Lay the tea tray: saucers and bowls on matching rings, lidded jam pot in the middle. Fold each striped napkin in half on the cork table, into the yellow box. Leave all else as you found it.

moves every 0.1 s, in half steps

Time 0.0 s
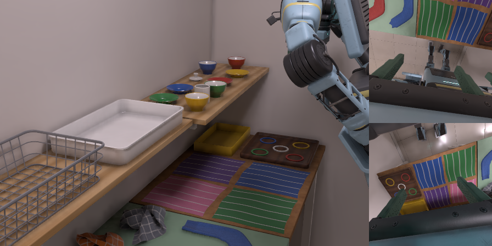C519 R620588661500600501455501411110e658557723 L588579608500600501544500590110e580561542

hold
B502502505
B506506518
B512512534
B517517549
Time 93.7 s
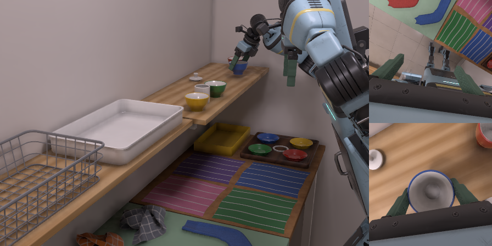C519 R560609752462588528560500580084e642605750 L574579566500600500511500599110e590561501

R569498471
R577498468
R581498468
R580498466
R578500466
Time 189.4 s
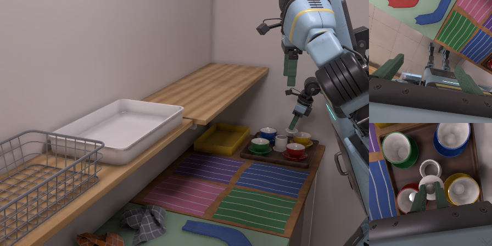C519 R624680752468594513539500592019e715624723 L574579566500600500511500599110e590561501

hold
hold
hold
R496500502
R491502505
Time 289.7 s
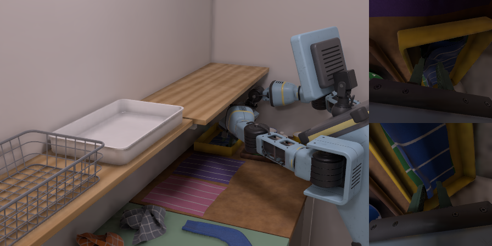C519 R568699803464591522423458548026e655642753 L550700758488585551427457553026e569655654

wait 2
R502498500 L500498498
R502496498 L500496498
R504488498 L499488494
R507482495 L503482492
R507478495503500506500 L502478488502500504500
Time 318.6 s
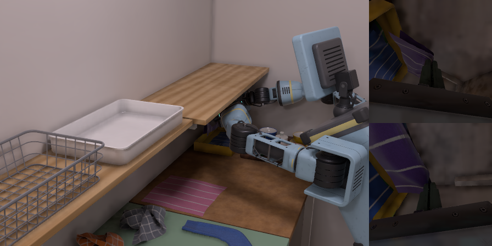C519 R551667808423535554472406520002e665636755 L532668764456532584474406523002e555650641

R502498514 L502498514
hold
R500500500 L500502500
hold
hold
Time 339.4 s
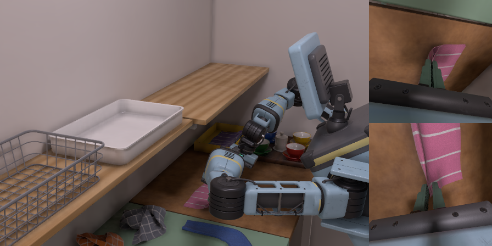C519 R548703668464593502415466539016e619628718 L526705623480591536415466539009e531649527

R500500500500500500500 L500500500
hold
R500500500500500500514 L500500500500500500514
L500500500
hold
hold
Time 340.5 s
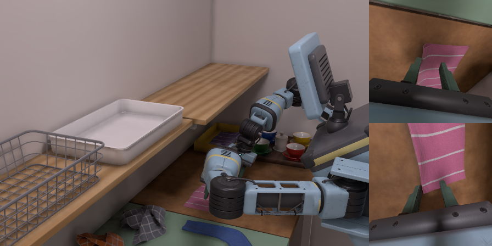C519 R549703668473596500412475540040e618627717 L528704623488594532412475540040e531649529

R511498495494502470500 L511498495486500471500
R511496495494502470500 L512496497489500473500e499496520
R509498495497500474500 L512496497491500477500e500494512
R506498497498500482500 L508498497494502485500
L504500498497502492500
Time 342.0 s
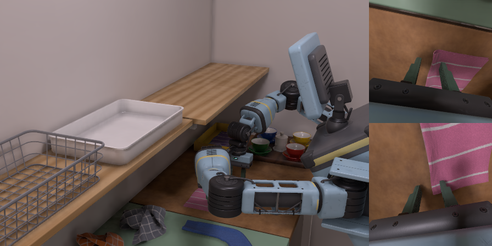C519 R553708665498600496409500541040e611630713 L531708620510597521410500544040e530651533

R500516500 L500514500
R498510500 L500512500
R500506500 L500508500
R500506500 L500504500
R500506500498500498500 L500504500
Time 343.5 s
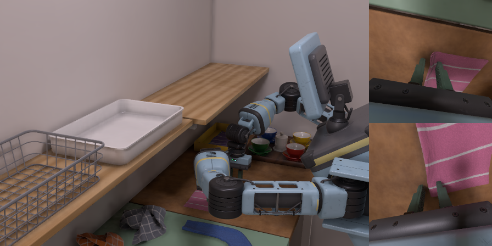C519 R551710666497600496409499541022e610631712 L530710621509597521410499544023e530652533

R494506503498500500494 L496504500498500498494
R496506502500500498495 L494506503
R496506502500500498493 L494506503500500500495
R496506502 L494506501500500500500
R494506503500500500495 L496504500500500498497
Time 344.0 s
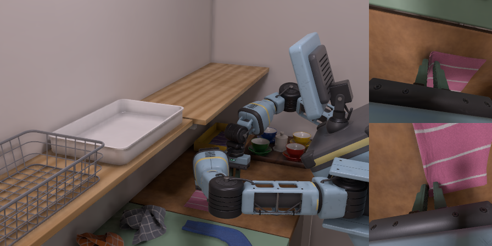C519 R550709666498600495409500541010e610632712 L529710621510597520410500544010e530652534

R494506503 L494506503
R494506503500500500497 L494506503500500500497
R493506505 L494506501
L492506501498500500497
R495508505
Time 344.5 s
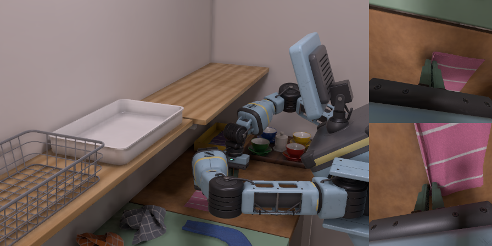C519 R549709666498600495409500541008e610632712 L528710622510597520410500544002e530652535

R497508504500500500497
R496508502500500500504
R496508502500500500504
L496506500500500500504
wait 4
R496504502 L496502500
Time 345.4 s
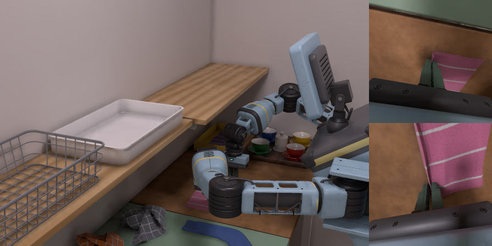C519 R549709666498600495409500541007e609632712 L528710622510597520410500544002e530652535

R496500502 L496498500
R497488504500500502500 L496486500500500502500
R497476504503500506500 L496472502502500504500
R493468505505500511504 L495466505509500509500
R489464505508500517504 L491464505516500516500
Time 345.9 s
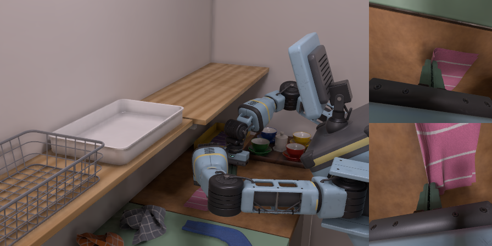C519 R548705667494600497409496541002e611630712 L527705623507597523410496544002e530650533

R485464506509500523500 L487464506519500520500
R483466508511498527500 L485466510521500522500
R483466508512498529500e521470503 L483468510521500524500
R483466508512500529500e520468501 L483468510523500525500
R483466508512500529500e517486506 L483466510523500525500
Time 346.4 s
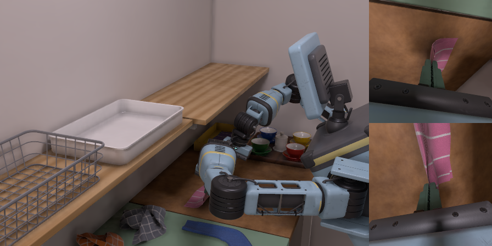C519 R544695669469595507413469539002e616622713 L523696625487590542414469541002e531648525

R483466508511498527500e516500512 L483468510521502524500
R481468510513500527500e513498510 L483468512521502524500
R479468513514500529500 L481468512521500524500
R472466516512498529500 L480466515519502526500
R463464523512498529500e507510509 L474464517517504526500
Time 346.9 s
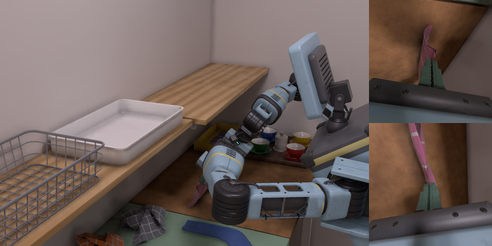C519 R538686673446582518425443532002e620621716 L518687628469575559425443533002e532648519

R457464528512500529500e504522514 L469466522516504528500e500496498
R455466530512500531500 L467466524514504529500
R453466530514500531500 L469464526514506529500
R453466530514500531500 L469464524514506529500
R453466528512500529500 L467464522514504531500
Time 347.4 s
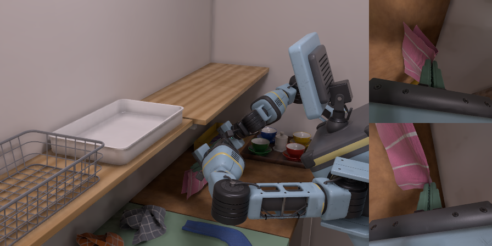C519 R525676681425561526444421524002e620625718 L510677635455556570445421527002e532648520

R453466530512500529500 L467464524514504529500
R457466528512500529500 L471466524513504527500
R465472525509500525500e498508502 L474472519513504523500
R476482515506500515500 L483484512508502515500
R489490505503500508500 L493490505503502508500
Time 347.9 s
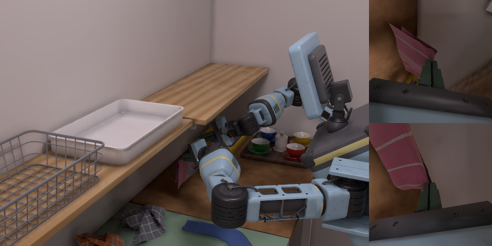C519 R515668687414540531463409516002e619628718 L503669640448537577464409519002e532652522

R496498502
hold
R500500500
hold
hold
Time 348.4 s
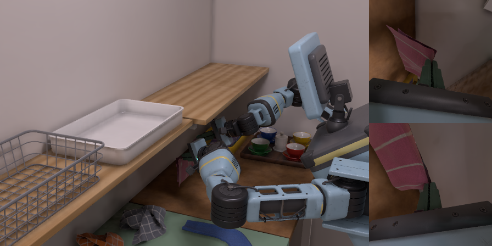C519 R515668688413539531464408516002e619628718 L503669641448536577466408519002e532652521

L498500500
hold
L500500500
hold
hold
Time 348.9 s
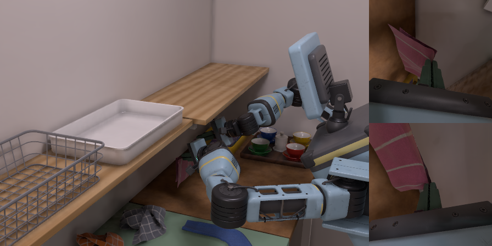C519 R515668688413539531464408516002e619628718 L502669641448536577466408519002e532652521

hold
hold
hold
hold
hold
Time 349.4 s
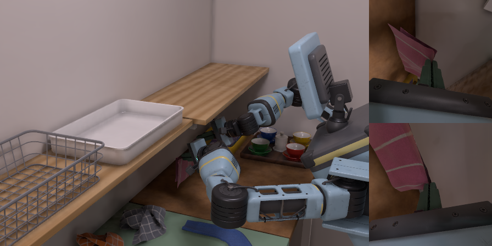C519 R515668688413539531464408516002e619628718 L502669641448536577466408519002e532652521

hold
hold
hold
hold
hold
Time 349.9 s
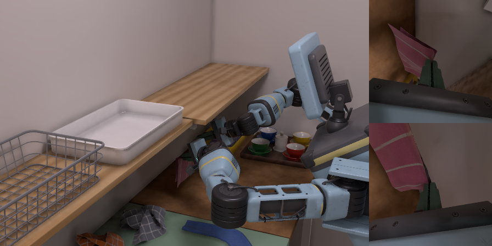C519 R515668688413539531464408516002e619628718 L502669641448536577466408519002e532652521

B501497497
B502491490
B503484481
B505478473
L502500504500498502500 B506473466
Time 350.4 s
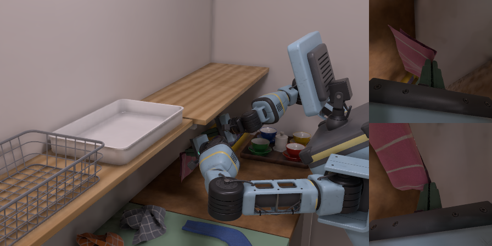C519 R522667701415539536465408518002e628628726 L507668655452536580467408521002e530652534

B506469462
L500500502500500500500 B506467460
B507467459
B507468460
B506470464
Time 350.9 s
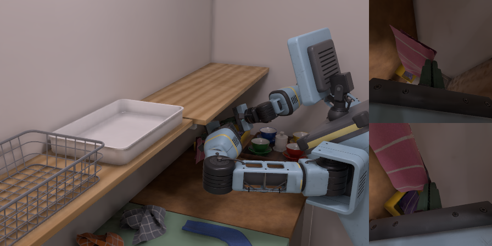C519 R545668738422539548468408523002e654628747 L523669695464536586470408526002e528652572

B505474469
B504480475
R500498498502500500500 L500500496 B503486482
B502493491
hold
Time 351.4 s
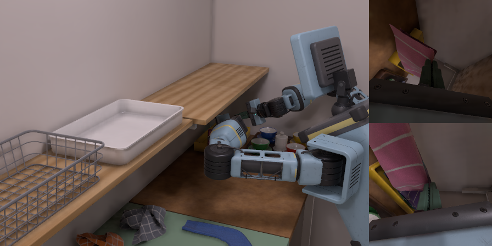C519 R561668757426539554470408525002e670628757 L535669716471536589473408528002e529652593

hold
hold
hold
hold
hold
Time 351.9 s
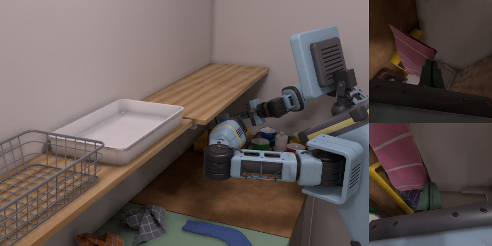C519 R560667757426539555470408525002e669628756 L535669715471536589473408528002e529652593

hold
hold
hold
hold
R498500502 L498500502
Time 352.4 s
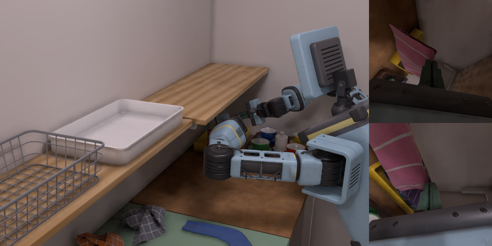C519 R560667757426539555470408525002e669628756 L535669715471536589472408528002e529652593

R495500509 L497500508500498500500
R485498524502498502500 L495500521500496502500
R475498541502496502500 L490498533500492502500
R470498552502496502500 L485498542502490502500
R469498554502496502500 L486498546502490502500
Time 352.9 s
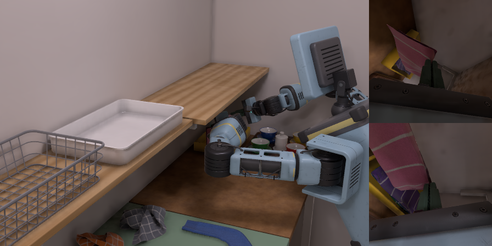C519 R555667765425538554470407523002e669630757 L533668722467535588472408526002e530653600

R467496555502496502500e490504497 L484496546500490504500
R469496556502496502500e487500496 L486496546500490504500
R475498558502496502500 L490498550
R483500559502498502500 L495500555502496502500
R494502563 L500502561
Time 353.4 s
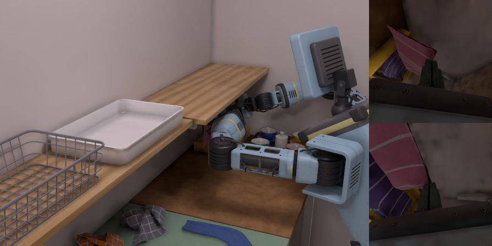C519 R548667781422536552470407520002e666632756 L529668736460533585473407523002e534653614

R502500564500502502500 L506502564
R506500566 L508500563500502502500e527492557
R508500565502502502500 L508502563
R506500566502502502500 L506502564502502500500
R506502564500502502500e492502499 L506502564502502500500
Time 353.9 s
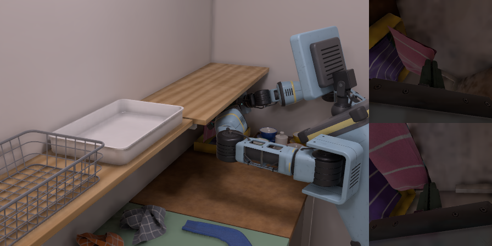C519 R550667799423535553471406520002e666635757 L531668754460532586473406523002e543653631

R506500560500502502500 L505500558500502502500
R505498552 L506500550500502502500
R504500534500502500500 L504500534
R502500516 L502502516
L500500504
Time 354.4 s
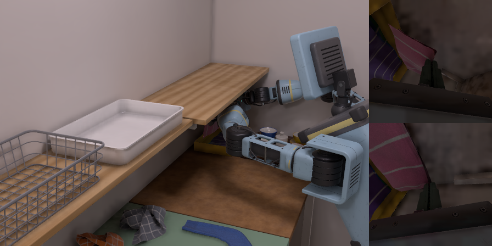C519 R551667810423534554472406520002e665635757 L532668765461531587475406523002e551653641

hold
R500500500
hold
hold
hold
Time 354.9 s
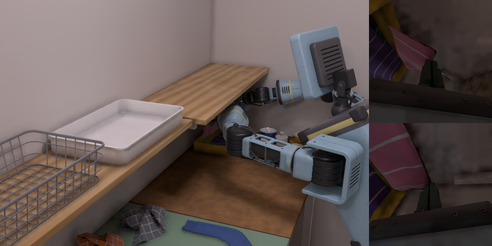C519 R551667810423534554472406520002e664635757 L532668765461531587475406523002e551653641

hold
hold
hold
R498502502 L498502500
R496506502500500498500 L496506502498500496500
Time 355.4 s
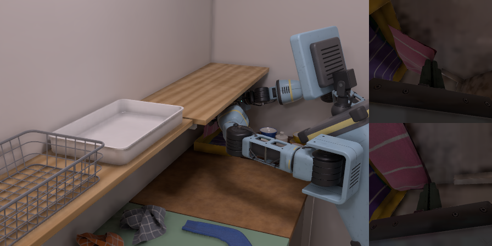C519 R551667810423534554472406520002e664635757 L532668765461531587475406523002e551653641

R489516505495500491500e474496489 L491516505493500491500
R483524508492502487500e462502485 L485524506489502489500
R479530511490502485500e455512481 L481532508488502487500
R479536511490500485500e458526483 L479538509488500485500
R487534508490500485500 L489536505488500485500
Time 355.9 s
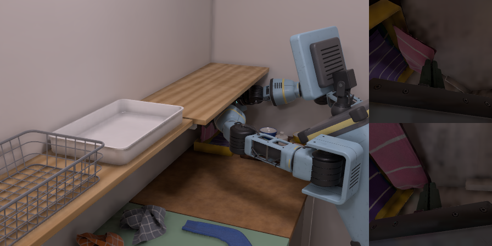C519 R546674812428547551462412527002e655637753 L528675768465543583465412531002e555653645

R498536502488500483500 L500536500486500484500
R509532495488500483500 L513534494486500484500
R521534489488500483500 L523534491486500484500
R527532489488498483500 L527532489486498486500
R529530488490498483500 L529530486486498486500
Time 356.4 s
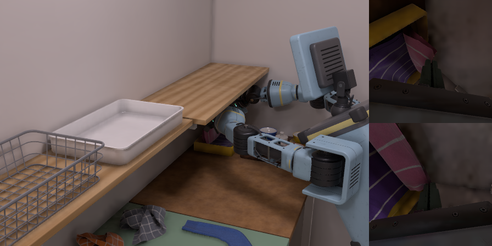C519 R549684811436563544449422536002e653641752 L531685766472558576452422541002e558654648

R529530488490498483500 L531530488486498484500
R529530486488498483500 L529530488486498484500
R531528488488498481500 L531528486488496485500
R533526488488498481500 L532526486488496485500
R532524486488498481500 L531524486488496485500
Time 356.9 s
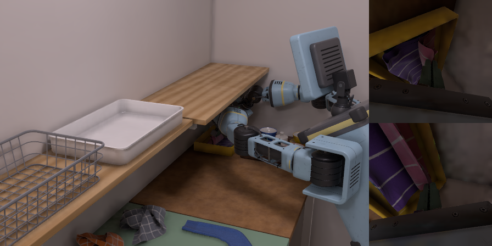C519 R558691807447577536436436543002e655641754 L539693762479570568441436548002e559656649

R534524486488498481500 L533522488488496483500
R534522486488496481500 L533520488488496483500
R534520486488496481500 L532520486488496485500
R533520488490496481500 L531520486488498487500
R529518488490496483500 L525518489490498487500
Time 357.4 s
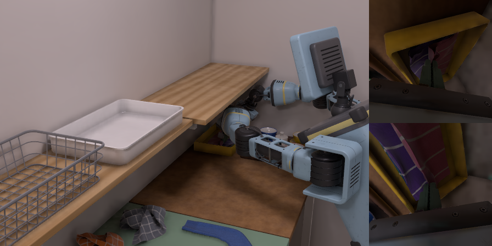C519 R567697803461588525425453547002e656642754 L548698759487580559431450553002e560657650

R517512492493498489500 L517510492
R507506495497500494513 L507506495498498496513
L502502498
hold
hold
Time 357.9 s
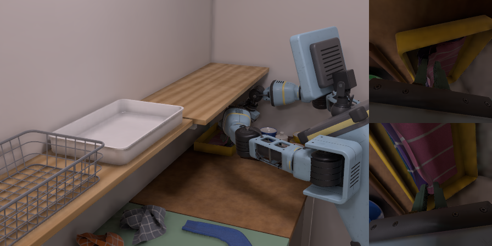C519 R569699802465591522422459548015e656642754 L550700758490582556428455553015e561657650

R500500500500500500511 L500500500500500500511
L500500500
hold
hold
R500498500 L500498500
R502494500 L500496498
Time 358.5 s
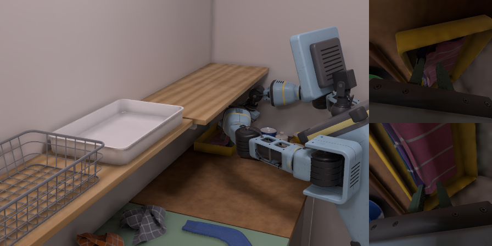C519 R569699802465591522422459548026e656642754 L550700758490582556428455553026e561657650

R506486497 L501488492
R507480495500500502500 L502480488500500502500e484482488
R505478495505500507500 L500476486503498506500
R503478496510500515500 L500476488505498511500
R499480494513500521500 L501482490506496517500
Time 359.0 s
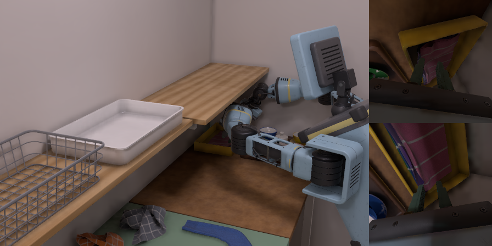C519 R571693801458587526426451546026e662638757 L550695754484580558431449551026e556653646

R493480493515500526500 L499480492509494521500
R490482483515500526500 L492478485511494521500
R484480472513498523500 L485478476511494521500
R479478462508498517500e518476498 L482478466510494519500
R479478460506500513500 L481478462510494515500
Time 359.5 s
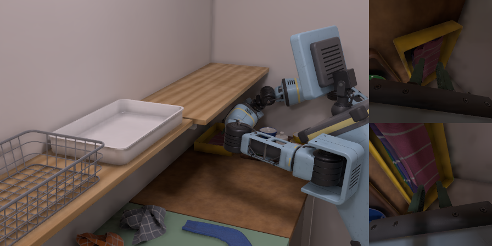C519 R567688794441573536438431538026e672633759 L548689748467569564439432541026e549649639

R486486471505500507500 L484486472507496509500
R494496487 L492494487503498506500
R498500498
L500500500
hold
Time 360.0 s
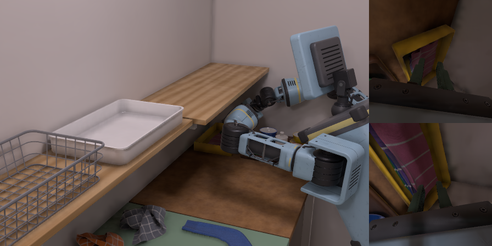C519 R565686792440571537439429537026e672631758 L546688745463566565441429539026e546648635

hold
R500500500 B499500501
B492502507
B478505518
R501494496500500502500 B463508531
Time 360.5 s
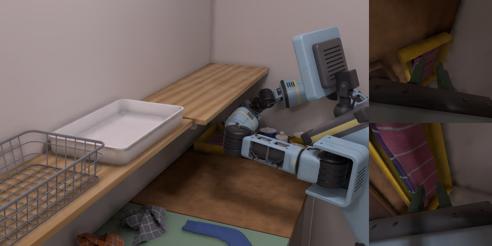C519 R562687783439571534438430535026e671631755 L545688736461567564439430537026e548648629

R505490491 B452510540
B446511545
B446510545
R500502502 B451509541
B460508534
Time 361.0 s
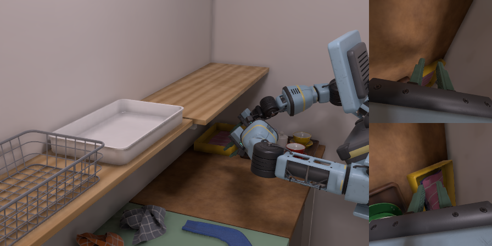C519 R557686741433570524434429524026e668631732 L547687692451566557435429526026e567648588

B473506523
B489502510
hold
hold
hold
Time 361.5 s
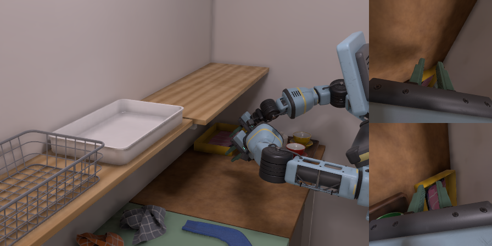C519 R556687735433571522433429523026e668631727 L547688686450566555434429525026e573648578

hold
hold
hold
hold
hold
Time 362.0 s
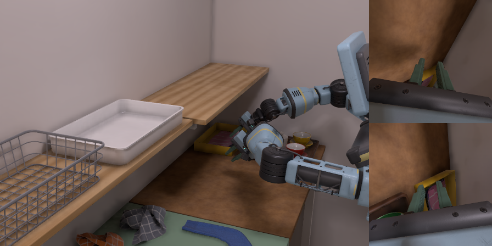C519 R556686735433571522433429522026e668631727 L548688685450566555434429525026e573648578

R504498498 L501498496
R508494497502498500513 L505494489500502500512
R521482491504496500500 L511484472500506502500
R534468486506496497519 L517476456500508504520
R544460480508496497500e540488515 L521468445499510506500
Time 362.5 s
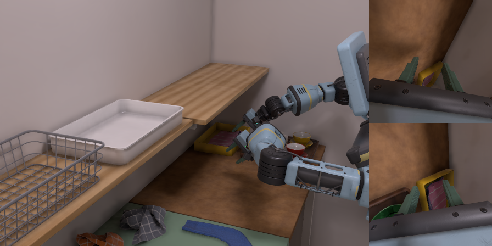C519 R561681732433570523432429518052e672629728 L551684678451565558436428527052e570646571

R546458478510494497513e545498519 L525466440499510506514
R548458482510494497500e546494516 L525464438500510504500
R548458484512494497515e546494514 L525462438500508504515
R549458486512496497500e538498511 L525460440500504504500
R549458488511498495517e536504512 L525460442500502502516
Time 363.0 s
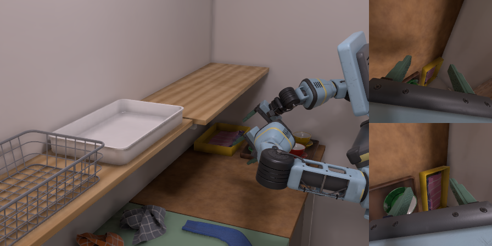C519 R575669728434570527429430507087e684628732 L558673661452563561442425531087e567640554

R549460492511498495500e533504510 L523460443500500502500
R547462492511498495516e532508510 L523460443500500502516
R543462491509498495500e525510509 L521462445500500502500
R539468491509500495500e521510507 L518466453500500502500
R526480495 L512480470
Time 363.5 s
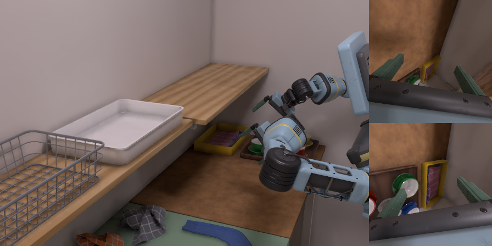C519 R587660725437570533426433500110e692630735 L563663647451561562443424531110e567634540

R512490499502500498500 L506488487
L501496496500500500500
hold
hold
hold
